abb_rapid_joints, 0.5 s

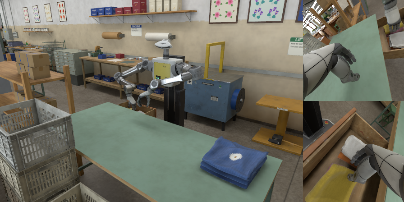R joints 31 62 -65 138 54 -71 -12, 385 -218 749, 0 -37 -93, 0 93 -37, 38, tips 14 24 134, 25 77 135, 6 78 135, -11 78 131. L joints 78 70 -87 125 75 -36 17, 581 156 935, 0 0 -100, -50 87 0, 42, tips 14 -22 134, 24 -79 135, 6 -80 135, -11 -80 131. Torso joints 691. Base. Camera 1885 1365 1600, -71 -62 -33, -65 76 -1
T_ROB_R: MoveAbsJ [31.4,61.8,-65.1,137.5,54.3,-71.4,-11.6], vmax, fine, tool0;
T_ROB_R: g_MoveTo 37.5;
T_ROB_R: Set_thumb [14.2,23.8,133.9];
T_ROB_R: Set_index [24.7,77.3,135.1];
T_ROB_R: Set_middle [6.2,77.8,135.0];
T_ROB_R: Set_ring [-11.2,78.3,131.1];
T_ROB_L: MoveAbsJ [78.2,70.5,-87.2,124.8,75.0,-36.1,16.9], vmax, fine, tool0;
T_ROB_L: g_MoveTo 41.7;
T_ROB_L: Set_thumb [13.9,-21.7,133.8];
T_ROB_L: Set_index [24.4,-79.5,135.3];
T_ROB_L: Set_middle [6.4,-79.8,135.3];
T_ROB_L: Set_ring [-11.3,-80.2,131.5];
Set_torso [691.3];
Set_base [0.0,0.0,0.0];

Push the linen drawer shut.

T_ROB_R: MoveAbsJ [31.5,61.9,-65.0,137.6,54.4,-71.4,-11.6], vmax, fine, tool0;
T_ROB_R: Set_thumb [13.9,23.6,133.9];
T_ROB_R: Set_index [25.0,78.3,135.8];
T_ROB_R: Set_middle [6.2,77.6,135.0];
T_ROB_R: Set_ring [-11.2,77.9,131.2];
T_ROB_L: MoveAbsJ [78.2,70.5,-87.1,124.8,75.2,-36.2,16.8], vmax, fine, tool0;
T_ROB_L: g_MoveTo 41.5;
T_ROB_L: Set_thumb [13.4,-21.0,133.8];
T_ROB_L: Set_index [24.3,-80.0,135.3];
T_ROB_L: Set_middle [6.4,-79.8,135.4];
T_ROB_L: Set_ring [-11.3,-80.4,131.5];
Set_torso [739.1];
Set_base [-0.2,0.0,0.0];
